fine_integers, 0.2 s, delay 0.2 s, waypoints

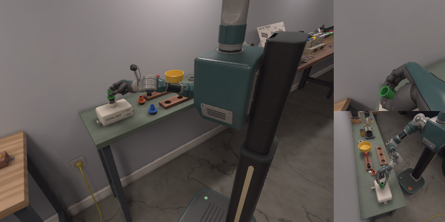R 617 72 971, 56 75 -36, 80 -60 0, 20, tips 15 27 125, 24 62 126, 6 62 126, -11 43 56, -22 42 51. Base. Camera -144 574 1389, 53 -66 -54, -80 -59 -6
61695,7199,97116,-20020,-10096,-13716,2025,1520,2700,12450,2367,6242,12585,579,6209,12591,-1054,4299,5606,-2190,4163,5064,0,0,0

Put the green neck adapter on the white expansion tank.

61576,7359,97116,-20033,-10183,-13661,637,1553,3951,12144,2355,5627,12423,540,5534,12304,-987,4243,5584,-2109,4081,5131,-32,-52,-2
